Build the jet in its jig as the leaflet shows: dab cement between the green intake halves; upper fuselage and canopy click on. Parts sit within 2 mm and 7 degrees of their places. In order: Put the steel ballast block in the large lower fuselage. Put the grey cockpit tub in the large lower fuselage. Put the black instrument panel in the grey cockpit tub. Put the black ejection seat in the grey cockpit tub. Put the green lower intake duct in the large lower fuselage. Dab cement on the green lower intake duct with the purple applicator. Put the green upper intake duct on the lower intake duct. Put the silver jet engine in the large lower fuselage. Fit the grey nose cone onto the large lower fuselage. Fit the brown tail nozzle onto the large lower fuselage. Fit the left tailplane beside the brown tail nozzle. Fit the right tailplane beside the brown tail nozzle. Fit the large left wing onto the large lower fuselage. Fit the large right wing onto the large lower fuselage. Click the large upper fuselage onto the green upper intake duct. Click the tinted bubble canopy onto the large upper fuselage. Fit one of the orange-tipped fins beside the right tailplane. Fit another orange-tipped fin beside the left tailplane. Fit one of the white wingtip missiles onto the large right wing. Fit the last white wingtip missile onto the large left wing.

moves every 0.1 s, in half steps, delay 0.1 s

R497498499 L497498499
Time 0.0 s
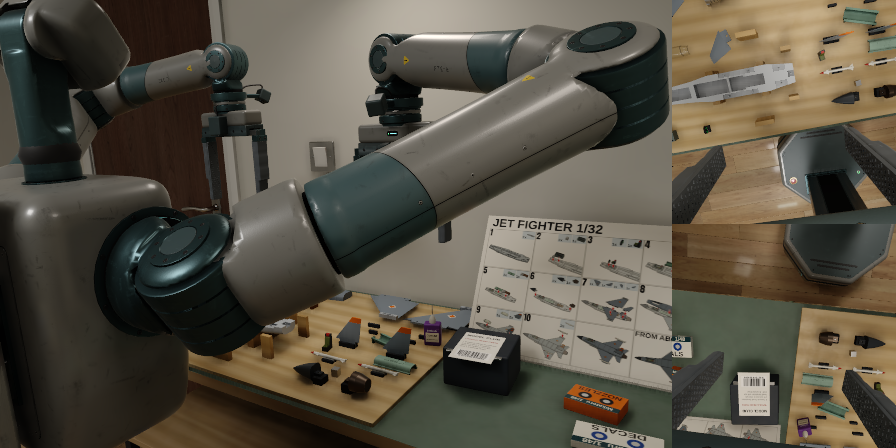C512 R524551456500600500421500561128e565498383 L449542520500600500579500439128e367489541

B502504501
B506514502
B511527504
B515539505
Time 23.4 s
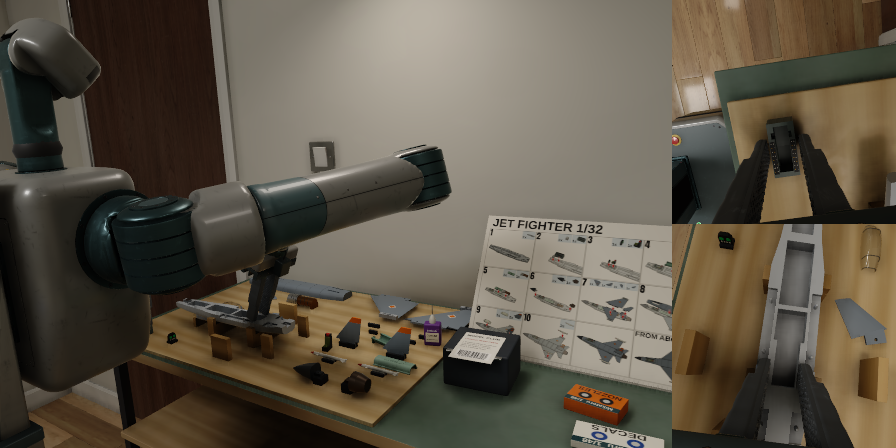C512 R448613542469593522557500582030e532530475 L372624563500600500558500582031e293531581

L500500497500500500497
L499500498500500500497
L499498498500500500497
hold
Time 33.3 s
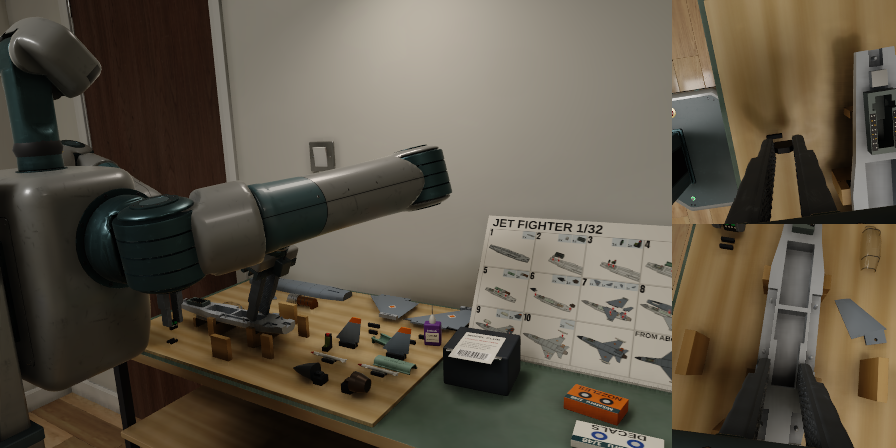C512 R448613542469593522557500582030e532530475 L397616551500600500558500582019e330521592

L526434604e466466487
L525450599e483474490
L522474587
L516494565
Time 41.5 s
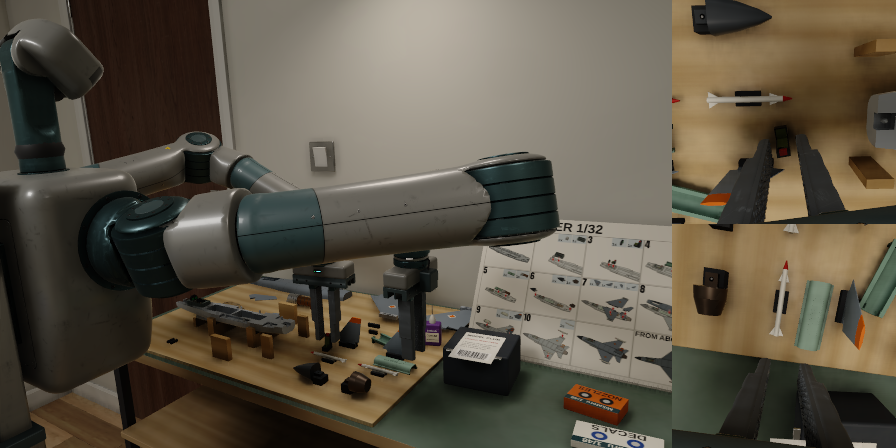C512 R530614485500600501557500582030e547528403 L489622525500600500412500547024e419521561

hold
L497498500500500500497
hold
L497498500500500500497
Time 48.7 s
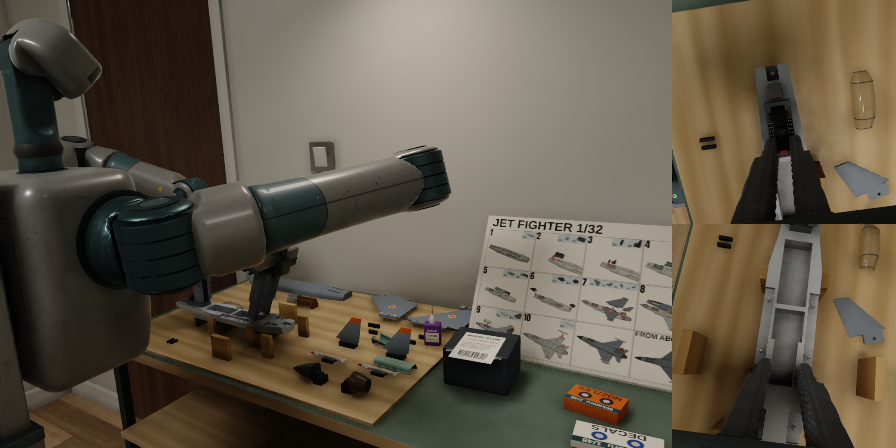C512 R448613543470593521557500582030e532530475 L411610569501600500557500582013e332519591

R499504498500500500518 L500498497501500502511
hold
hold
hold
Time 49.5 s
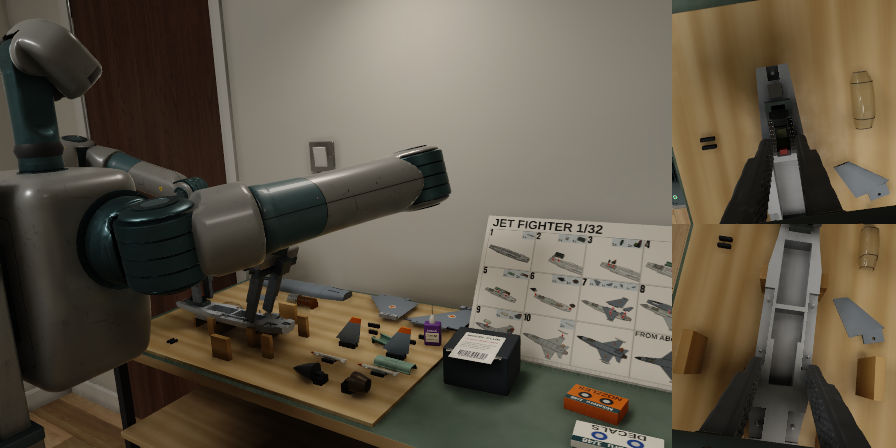C512 R449611543470593521557500582048e532530475 L411610569500600500557500582024e333518591

R559462480 L488446504e480470492
R594480474 L473452517
R618492469e549506402 L456468528
R633500463e548512394 L433492547
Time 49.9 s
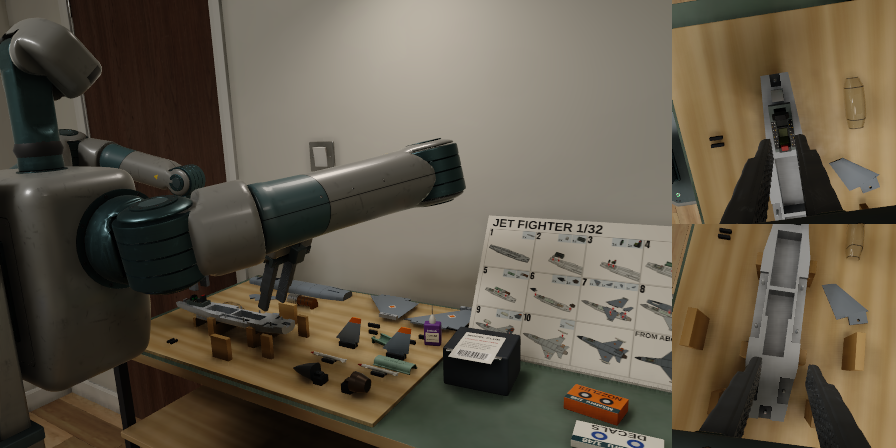C512 R460606540470593521557500582048e536527467 L408602571500600500558499582024e329514590

R637502463499500498500e539512399 L415508560
R641504460493506493500e528500417 L400518567
R642506459484514487500 L396522571
R645506460475524478500 L394524572500500500500
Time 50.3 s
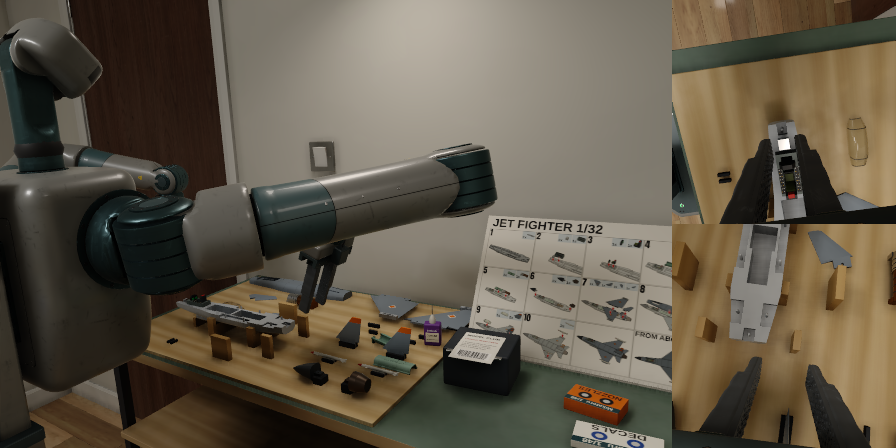C512 R483606534471594520559501581048e544528449 L394603581501600500557500582024e313517587

R646506457471530472500 L394526572e403536466
R644504458471532469500 L395526573e410530463
R637508458473532468500 L397522569
R612520465479526473500 L409520561
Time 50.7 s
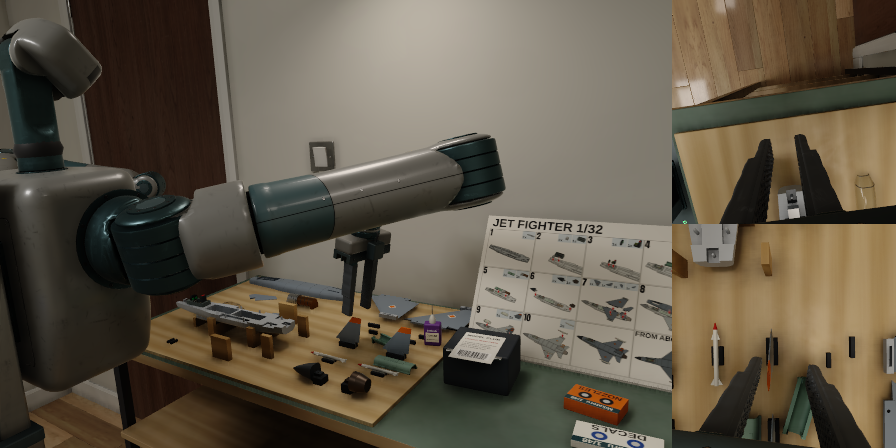C512 R508608527488599508571503570048e545524443 L376608593501600500558500582024e295523581

R582536474485520479500 L427516549
R549556486491512487500e499514516 L453510530
R524566493
R509552496
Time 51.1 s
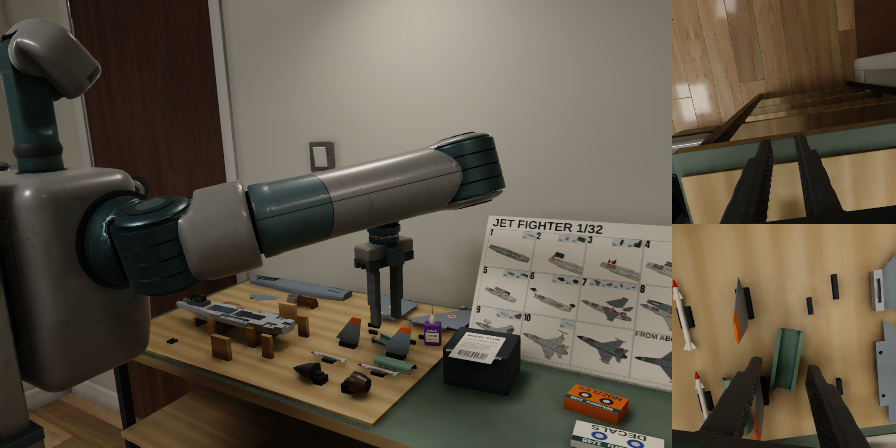C512 R521614523499600500579501561048e545524444 L365610601501600500558500582024e285528576

hold
hold
hold
hold
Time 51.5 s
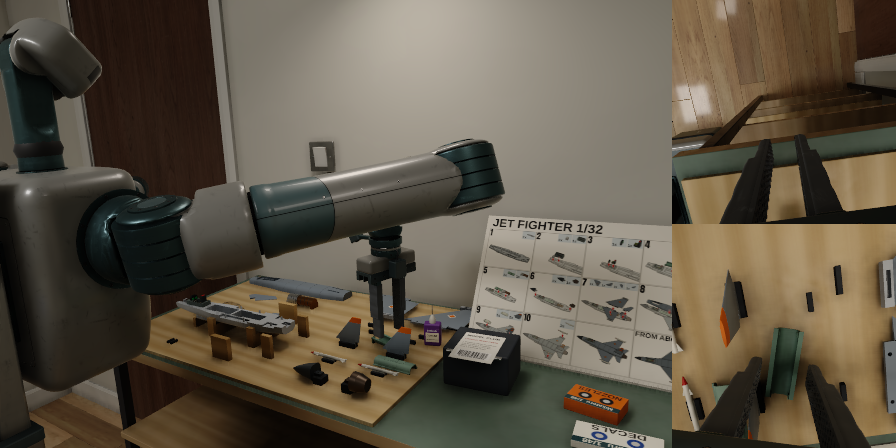C512 R522619523500600500579500561048e545527445 L364611602501600500558500582024e284528576

hold
hold
hold
R502500496
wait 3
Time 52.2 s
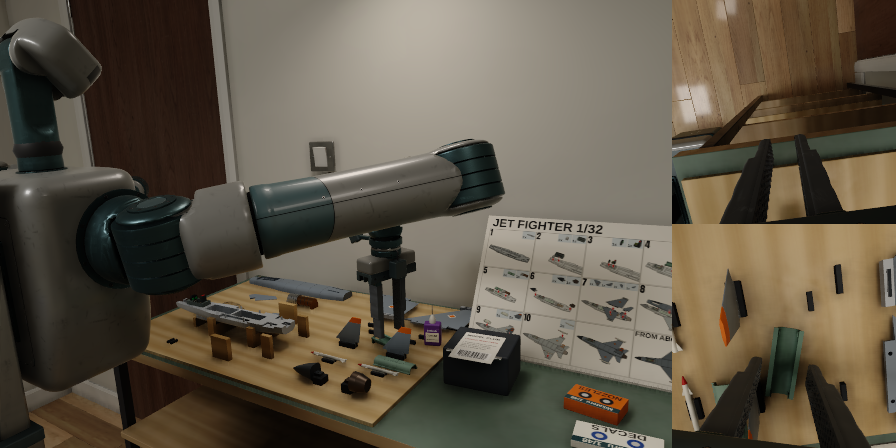C512 R522620523500600500579500561048e545527445 L365611602500600500557500582024e284528576

hold
R499512498
R499526498499498498500
R499532498
R500526497
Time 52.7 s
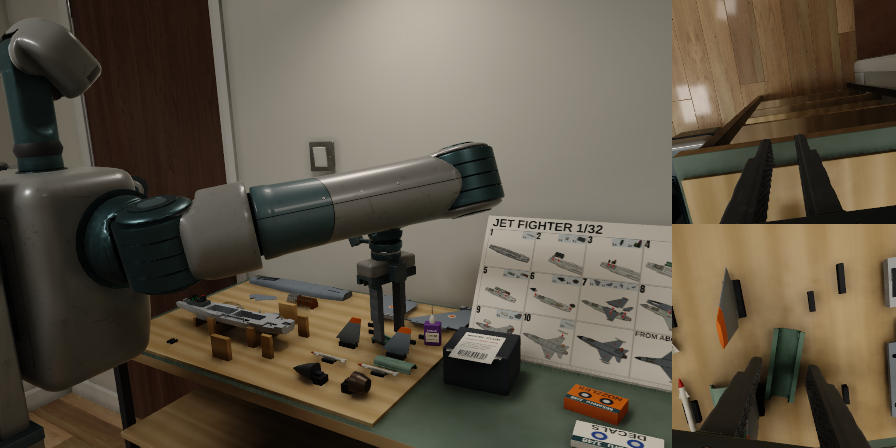C512 R522622523500600499579500561048e545528445 L364610602500600500557500582024e284528576

R500514497
hold
hold
hold
R499498498502500499495
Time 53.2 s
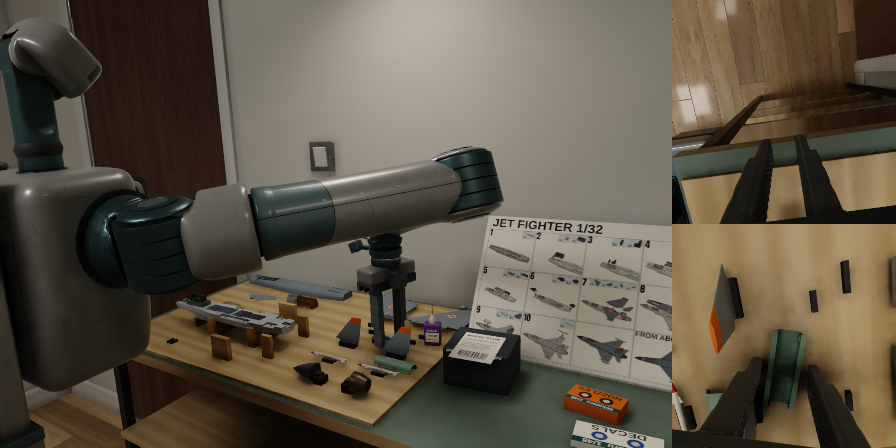C512 R522625523500600499579500562048e545530446 L365611602500600500557500582024e284528576

hold
R500498497500500500495
hold
R500500497501500502495
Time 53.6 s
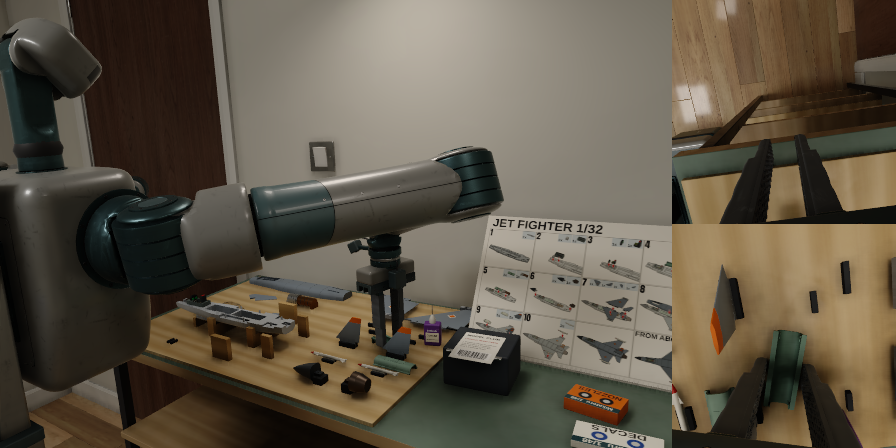C512 R522625523501600499579500562038e545530446 L365611602500600500557500582024e284528576

R499500498
R499500498500500500495
R499500498500500500500
R499494498500500500495
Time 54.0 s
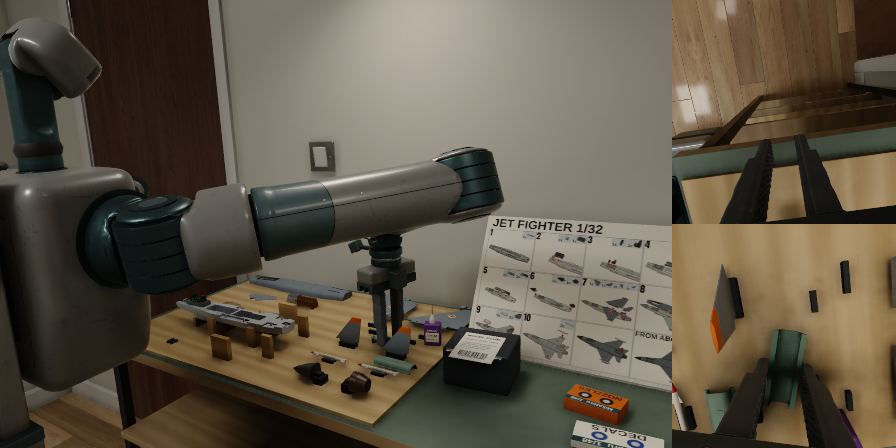C512 R522625523500600500579500562033e545530446 L365610602501600500557500582024e284528576

R500482497
R500460497
R499432498
R493418500
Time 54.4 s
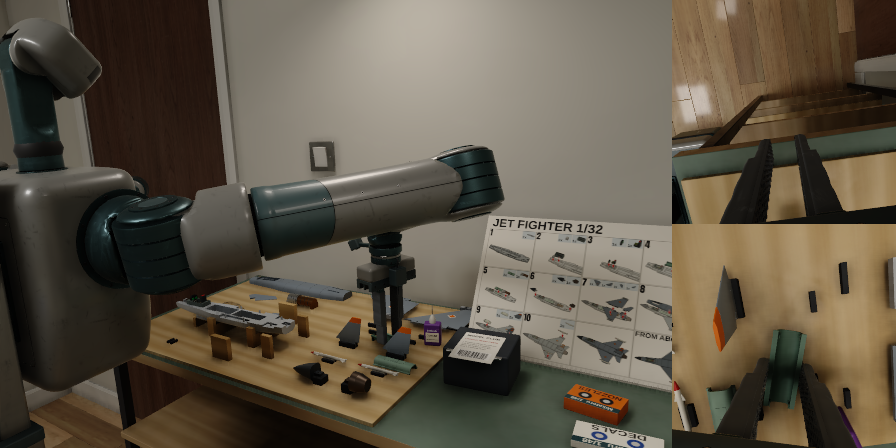C512 R522623523500600500579500562033e545529445 L365611602500600500557500582024e284528576

R482418505500498500500e491456509
R458434513500496500500
R427448524500494500500
R402464534500492500500
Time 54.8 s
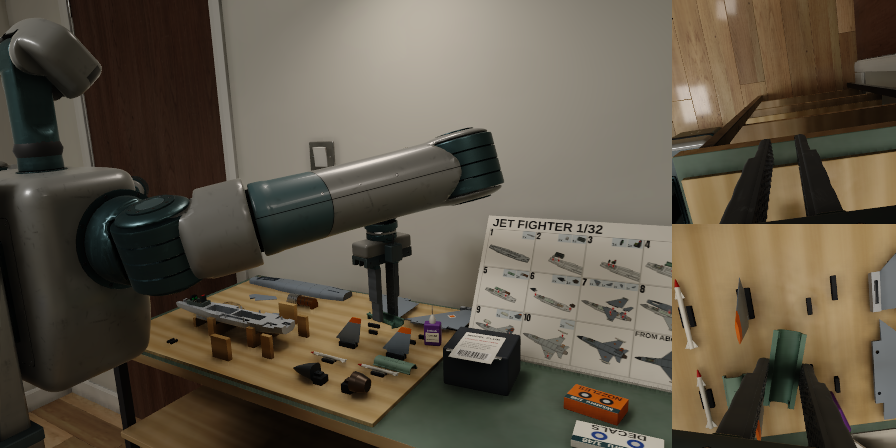C512 R519610524500600500578500562033e544522445 L365610601500600500557500582024e284528576

R385478541500490500500
R377488544500488500500e462486592
R373492545500488500500e456484597
R373494545500488500500e447486603
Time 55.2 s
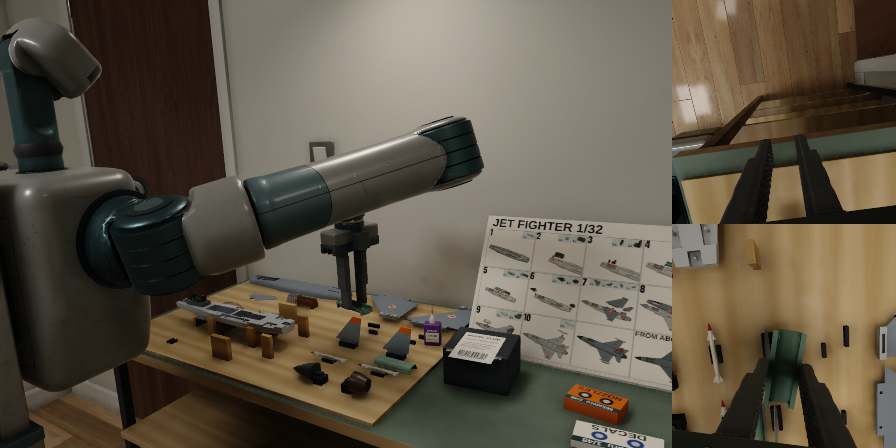C512 R501605531501600500575499567033e539518457 L364611602500600500557500582024e284528576

R373494545500490500500e443490601
R373494545501490502500e439494598
R374496544501490502500e432496599
R374494544500488503500
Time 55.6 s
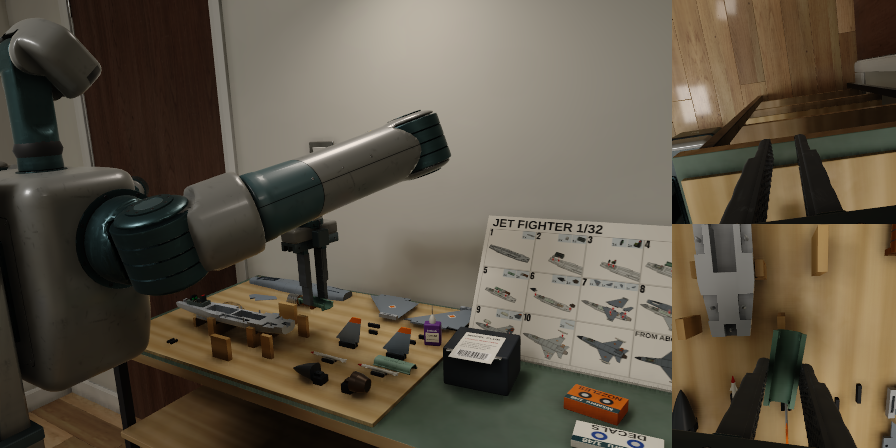C512 R480604539502600499570499571033e530516474 L364611602500600500557500582024e284528576

R374496544500488500500
R373494545500488500500
R373494545500490500500
R373494542501490502500
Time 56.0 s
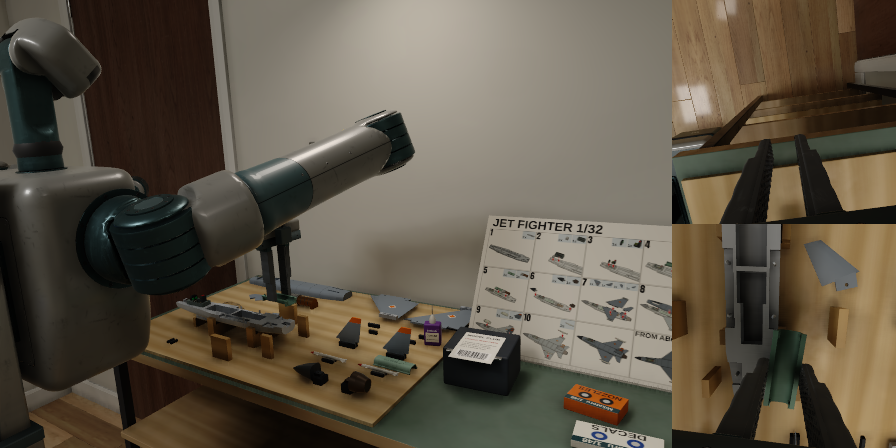C512 R458604547502600499565500576033e517515491 L364611602500600500557500582024e284528576

R373494542501488502500e403500578
R379496540501488502500e403500570
R391500540501490502500e407504563
R414512531501492502500e428520550
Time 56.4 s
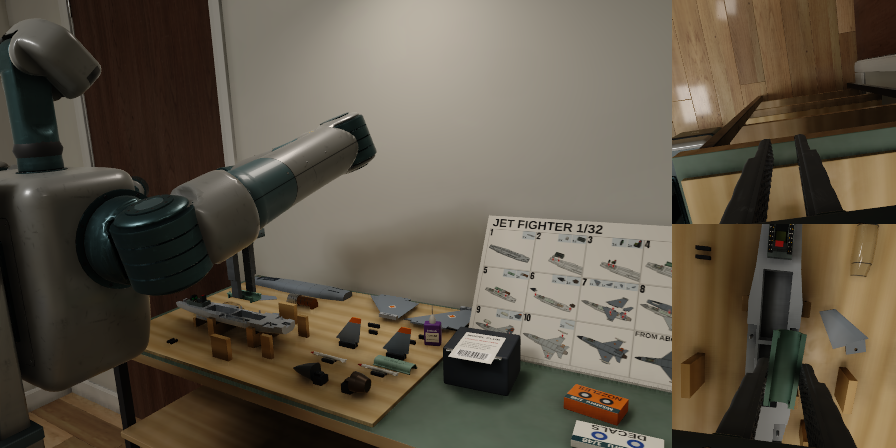C512 R437603555501600498560500580033e501515504 L364611602500600500557500582024e284528576

R441528520
R467532508
R485522503
R494510499502500499500
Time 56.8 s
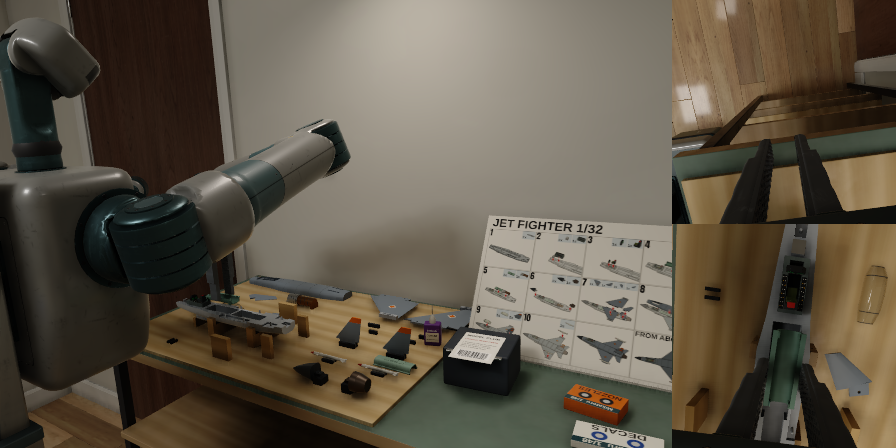C512 R425607559501600498557501582033e491518511 L364611602501600500557500582024e285528576

hold
R500498497
hold
hold
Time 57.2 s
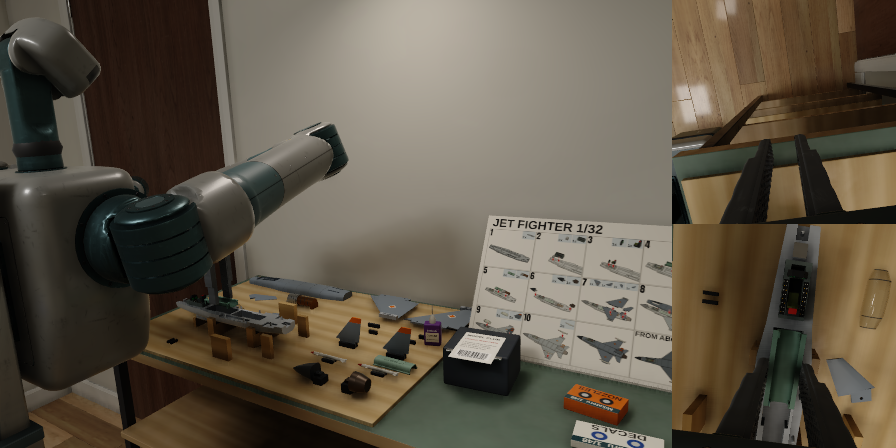C512 R424608559501600499557500582033e490519512 L364611602501600500557500582024e285528576

hold
R502498496
hold
R502498496
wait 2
R500504497503498505500
R498510497506498508500
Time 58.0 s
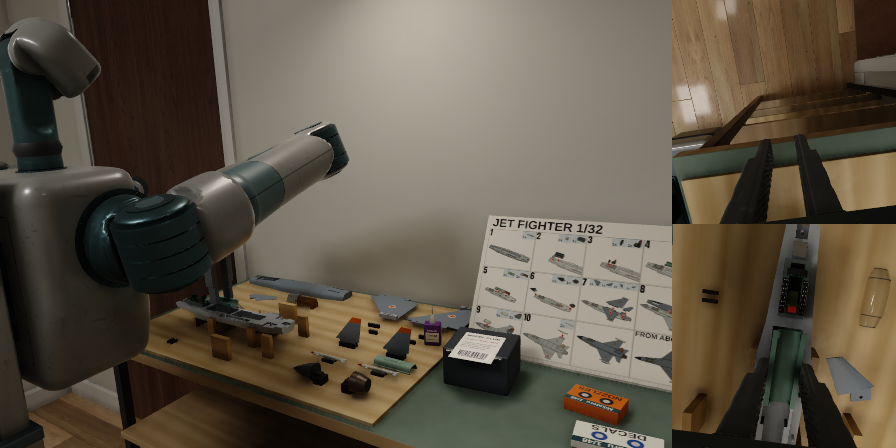C512 R424608559501600499557500582033e491519512 L364611602501600500557500582024e285528576

R498512497506498508500
R498510497
R500508497
R500506497
